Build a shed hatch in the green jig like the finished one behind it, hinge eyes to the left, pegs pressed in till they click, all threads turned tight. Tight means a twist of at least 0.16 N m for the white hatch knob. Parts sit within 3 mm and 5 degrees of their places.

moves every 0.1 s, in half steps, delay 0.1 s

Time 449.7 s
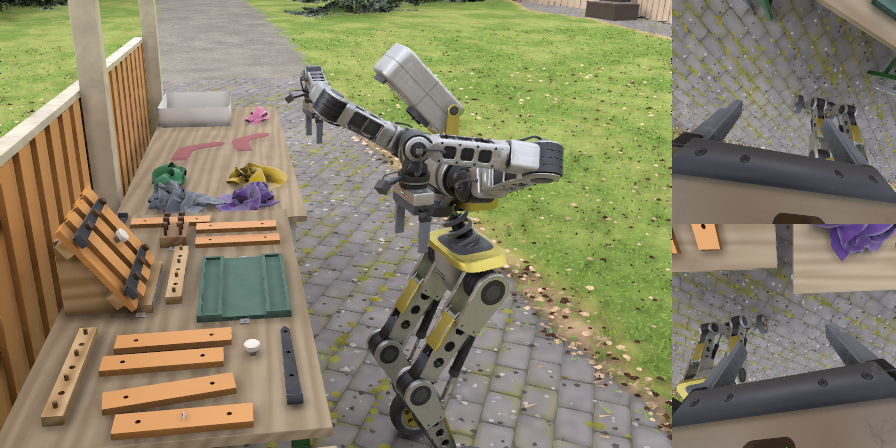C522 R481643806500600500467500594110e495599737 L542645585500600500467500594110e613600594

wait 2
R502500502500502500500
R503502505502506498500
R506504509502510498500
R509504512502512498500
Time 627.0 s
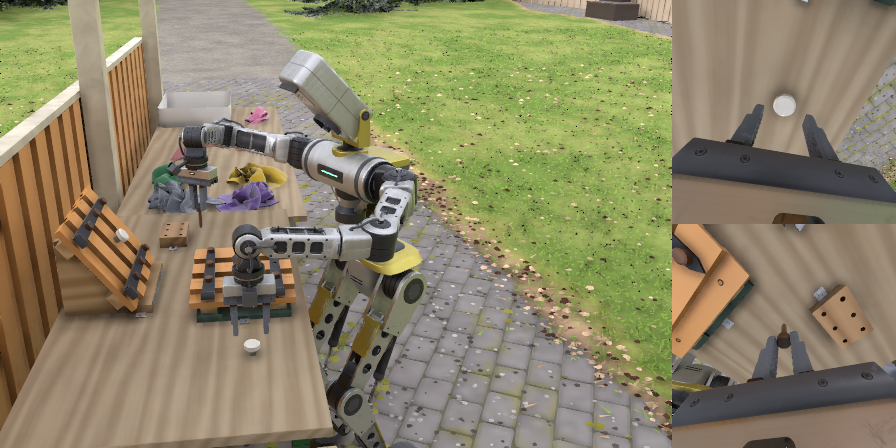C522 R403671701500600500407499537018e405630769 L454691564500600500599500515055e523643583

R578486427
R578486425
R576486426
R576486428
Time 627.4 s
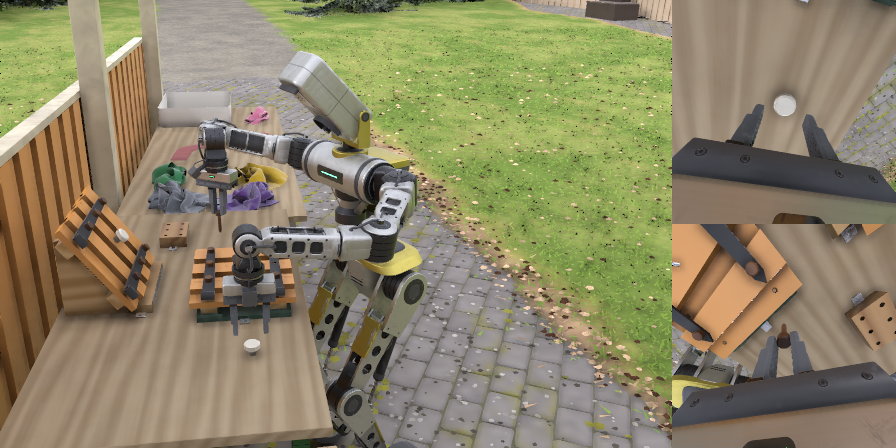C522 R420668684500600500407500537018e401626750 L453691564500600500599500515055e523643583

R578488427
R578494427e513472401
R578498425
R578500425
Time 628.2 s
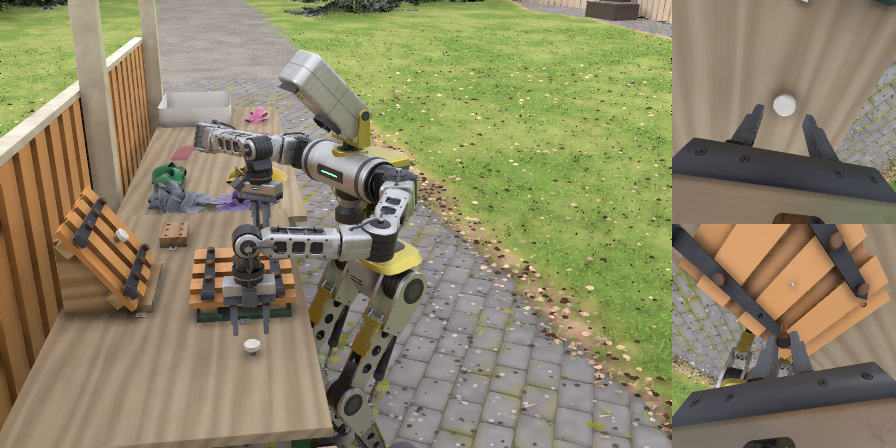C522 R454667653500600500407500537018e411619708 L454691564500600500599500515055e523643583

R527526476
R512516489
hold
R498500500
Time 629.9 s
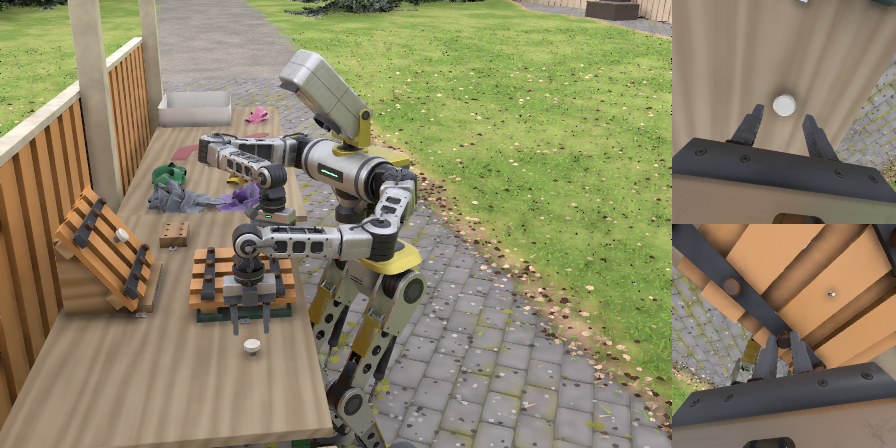C522 R459684648499600499407500537018e412628703 L454691564500600500599500515055e523643583

R498530500500500502500
hold
R498514500
R498508500
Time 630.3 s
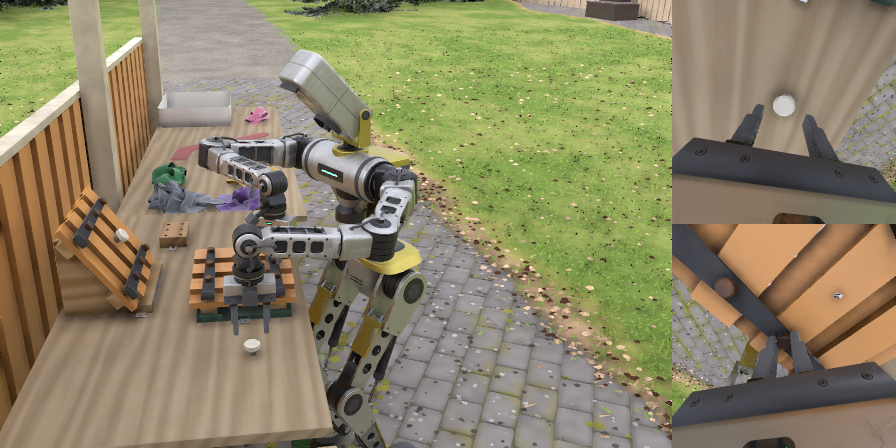C522 R459687648499600498407499537018e412629703 L454691564500600500599500515055e523643583

R498506500
hold
hold
R500500500500500500500
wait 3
R500500500500500500516 L500524502
R500496500 L498546502
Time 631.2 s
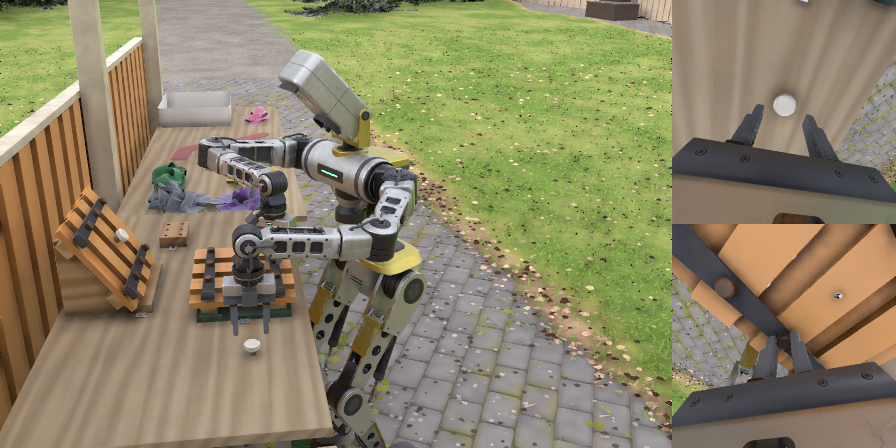C522 R459687648499600498407499537018e412629703 L453692564500600500599500515055e523644583

R498480500 L500548502
R495458507 L500536500500502500500
R491440535 L500524500
R487428562502500500500 L500512500500500500460
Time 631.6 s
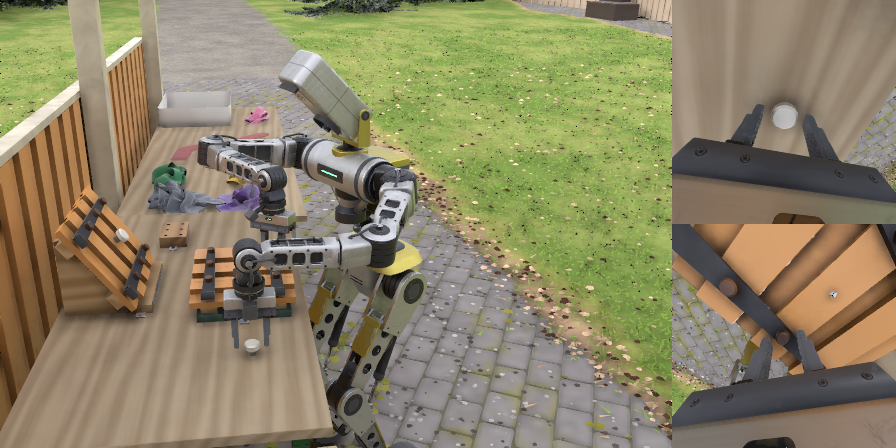C522 R458683648499600498407499537034e412626704 L454700564500600500599500515055e523647583

R481428580 L500504502500500500460
R478434585 L500498502500500500460
R473436584 L498480509
R470436585 L495460522
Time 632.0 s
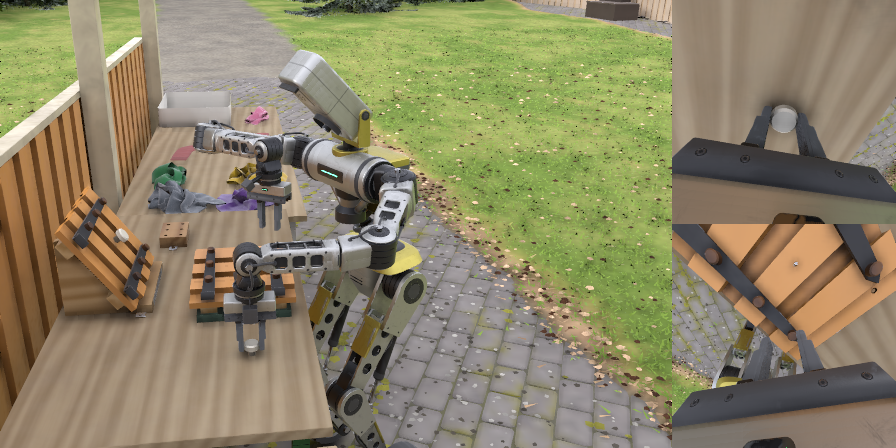C522 R454665667499600498407499537034e405618722 L453701564500600500599500514035e523647583

R464438586e486476595 L489452554
R459442585 L484450584
R451450585 L480452595
R443460584e505496616 L478452597e477480507
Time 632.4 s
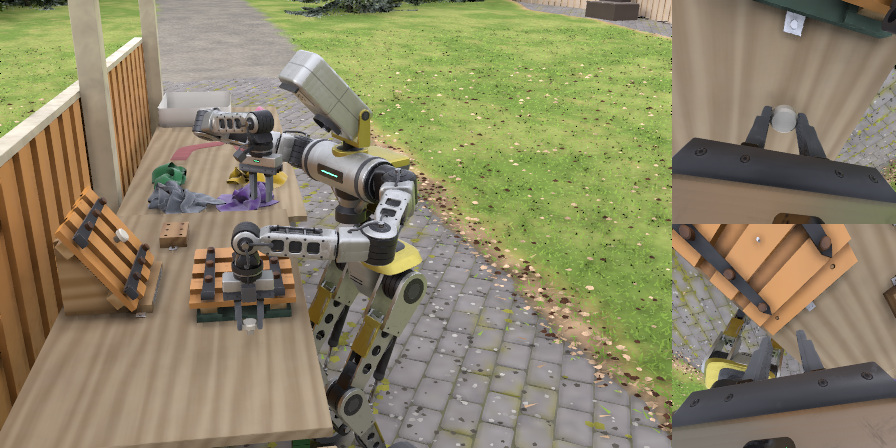C522 R446652685499600498407499537034e403615744 L451691578500600500599500514035e522644583

R437472584e512504618 L480454597e471478506
R431484585502500500500e519516615 L480454597
R426498580e524528609 L480454597
R423512577502500500500e528540598 L480452597e456470516
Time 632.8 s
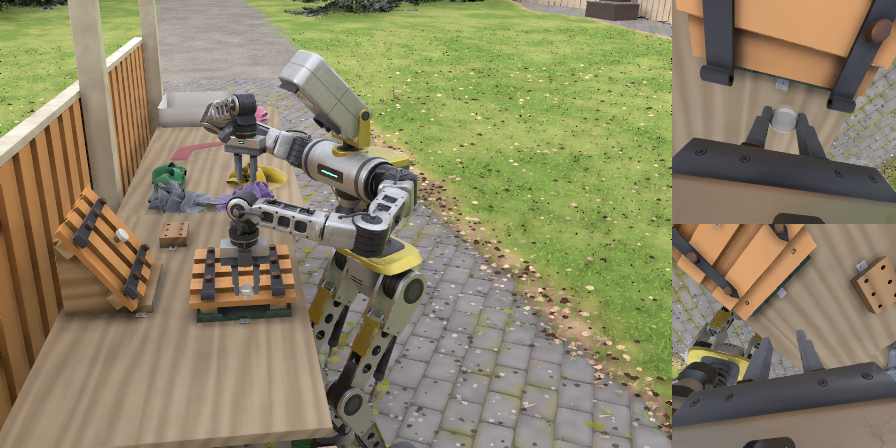C522 R431647704499600499407500537034e407618770 L446680600500600500599500514035e514639585

R424524574e532548587 L480454597e453458519
R426534574502500500500 L478458597e454452524
R437542569 L479474601e451460529
R450542560 L480490603e448472534
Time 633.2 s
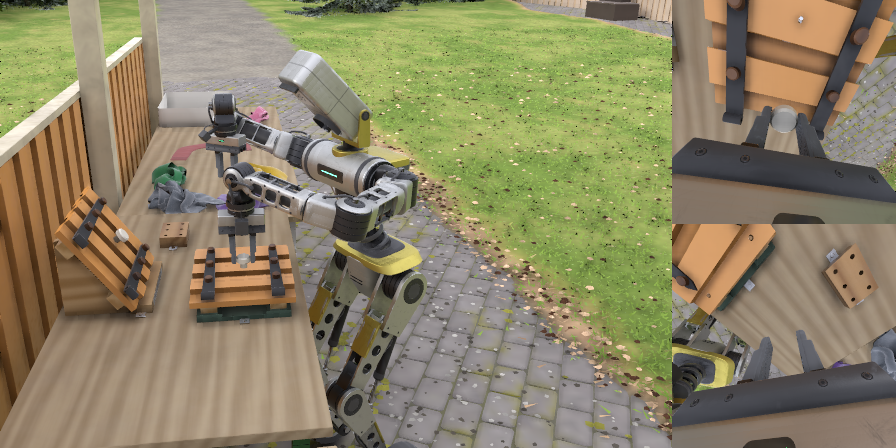C522 R415653721500600499407500537034e415629788 L442671621500600500599500514035e504630591

R465536547 L480506595
R479528533 L481516582
R491516516 L487522560
R497506505 L492522539
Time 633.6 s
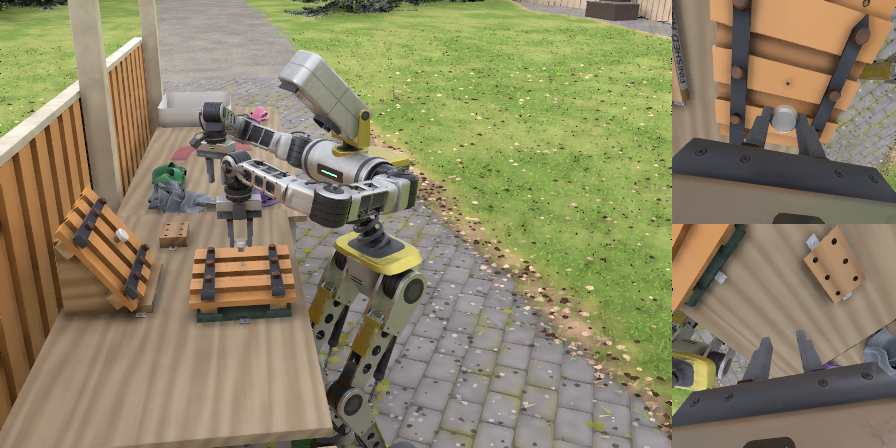C522 R409660730500600500407500537034e421633795 L438672641500600500599500514035e494629598

R500500500 L496516519
hold
hold
hold
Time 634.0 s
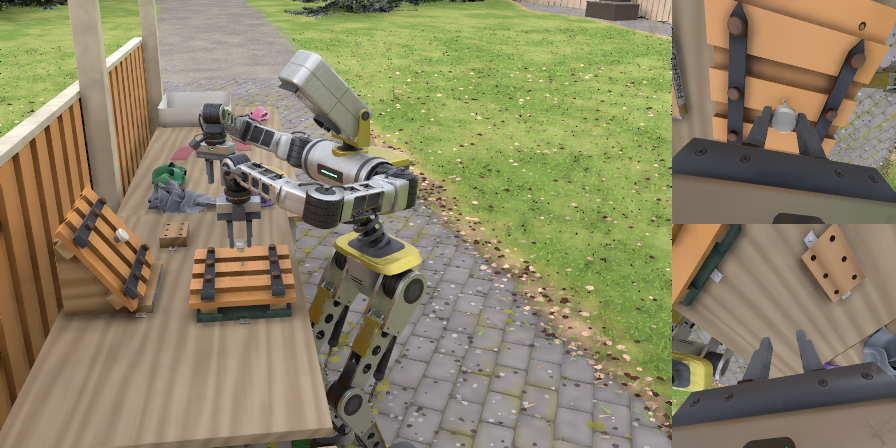C522 R409660730500600500407500537034e421633796 L437675645500600500599500514035e492630599

L502518500
L502536500
L500534500
L500524500
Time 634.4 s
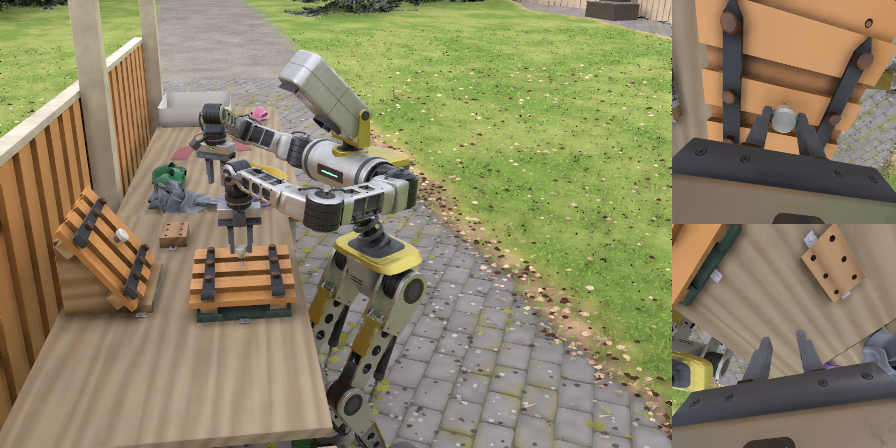C522 R409660730500600500407500537034e421633796 L438681645500600500599500514035e492633599

L500518500
L500516500
L500514500
L500518500500506500500
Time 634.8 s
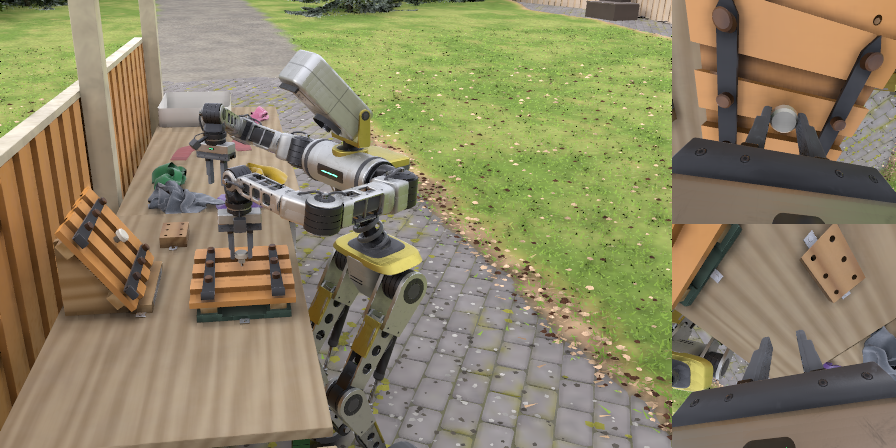C522 R409660730500600500407500537034e421633796 L438683645500600500599500514035e493635599

L500518500502540500500
L498510500502574500500
L498504500500590500500e500500500
L498504500500594500500
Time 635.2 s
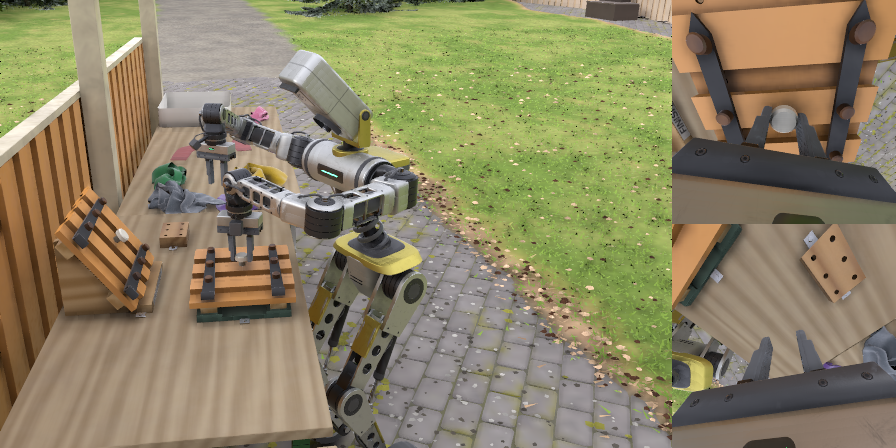C522 R409660730500600500407500537034e421633796 L438685645500600500595500468034e493636599

L498504500500594500500
L498504500500594500500
L498504500500594500500e500500500
L498504500500594500500
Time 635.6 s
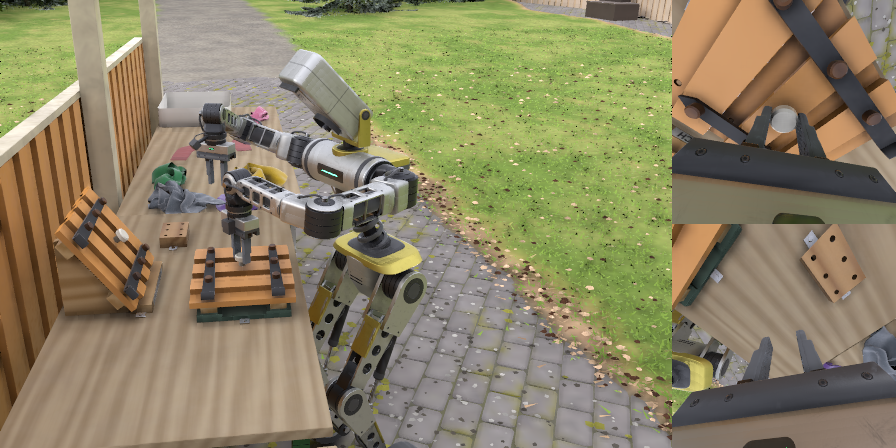C522 R409660730500600500407500537034e421633796 L438685645500600500559500419034e493636599

L498504500500594500500
L498504500500594500500
L498504500500594500500
L498504500500588500500e498498502
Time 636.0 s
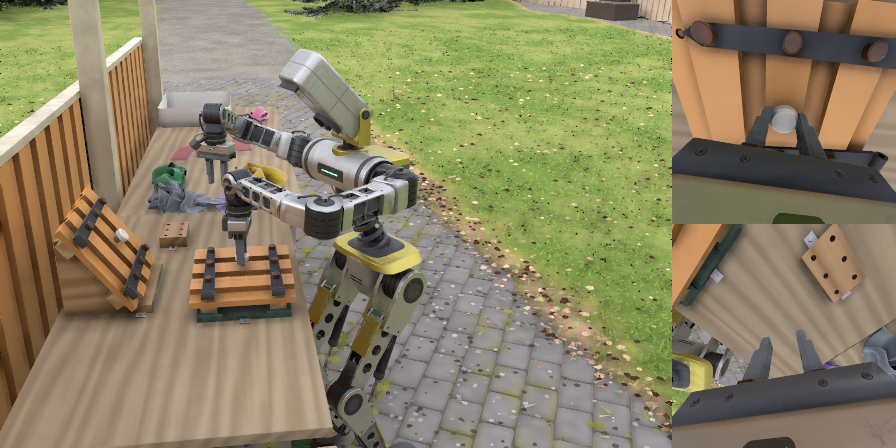C522 R409660730500600500407500537034e421633796 L438685645501600500483500401034e492637599

L498504500500554500500
L498504500500520500500
hold
hold
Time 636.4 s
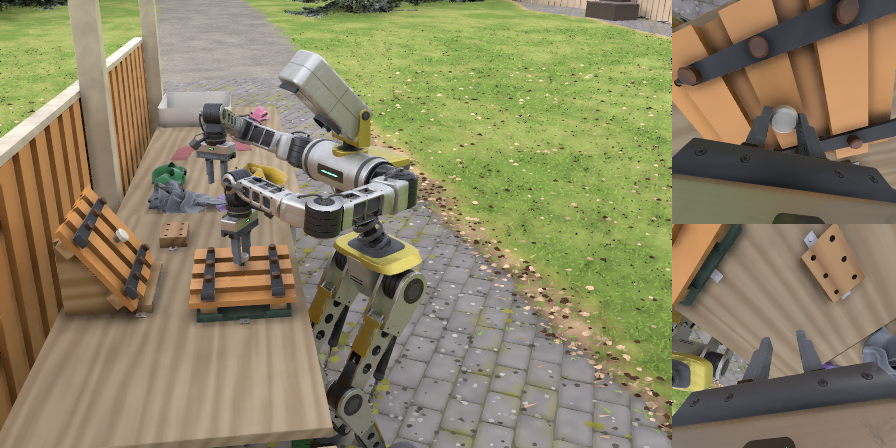C522 R409660730500600500407500537034e421633796 L438685645501600500460500409034e492636599

L500500500
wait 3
L498502500500456500511
L498502500500414500500
L498502500500400500500
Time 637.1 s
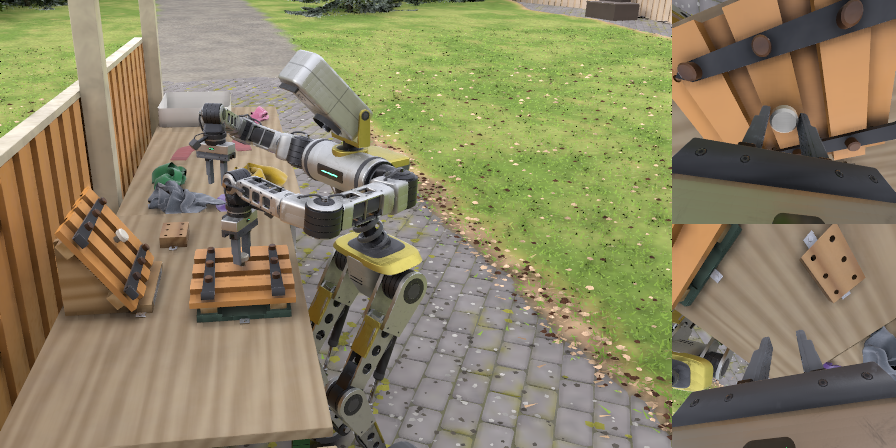C522 R409660730500600500407500537034e421633796 L438685645501600500481500402045e492637599

L500500500500400500500e500498500
L500500500500400500500
L500500500500398500500
L500500500500398500500e500496500
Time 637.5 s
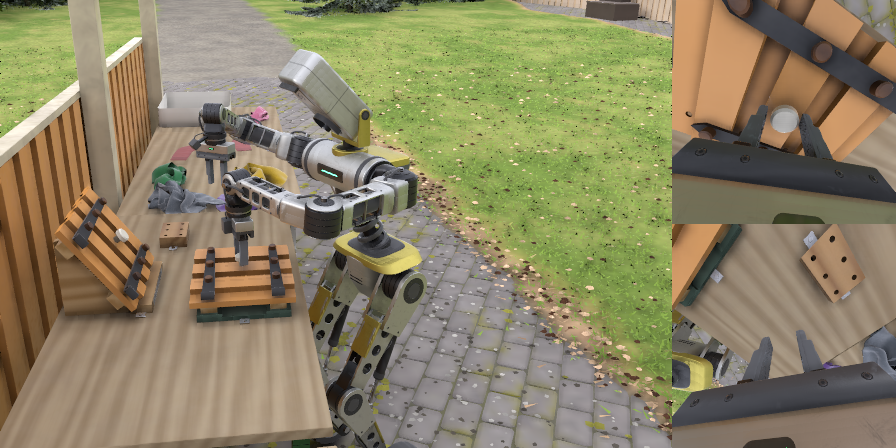C522 R409660730500600500407500537034e421633796 L438685645500600501555500416045e492637599

L500500500498400500500
L500500500498400500500
Re500502500 L500500500500398500500e500496500
L500500500500398500500
